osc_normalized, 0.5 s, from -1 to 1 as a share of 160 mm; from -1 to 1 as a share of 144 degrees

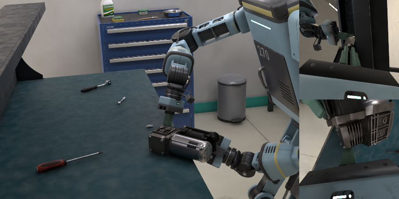R 473 -55 37, 30 29 -91, 62 66 42, 0. L 379 -3 8, 84 -41 37, 51 32 -80, 9. Base. Camera 712 1391 697, -12 -93 -34, -99 14 -5

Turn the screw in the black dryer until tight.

[0.000, 0.000, 0.000, 0.000, 0.000, 0.000, 1.00, 0.010, 0.014, -0.017, 0.275, -0.132, 0.120, 1.00, 0.000, 0.000, 0.000]
